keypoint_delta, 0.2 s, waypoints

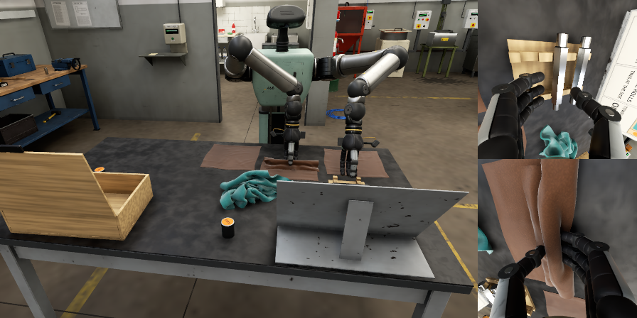R 215 642 1207, -4 96 -27, 18 27 95, 24, tips 0 -27 146, 23 14 148, 0 14 148, -23 14 148. L 405 588 990, -8 89 -44, -14 -45 -88, 42, tips 0 31 145, 23 -29 147, 0 -29 147, -23 -29 146. Base. Camera 666, -1 46 89, 100 3 0

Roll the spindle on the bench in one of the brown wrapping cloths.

R499500501503503514498495485t500515495i500490497m500490497r500493497 L500500500499498496500502504t500500500i500500500m500500500r500500500 B500500500
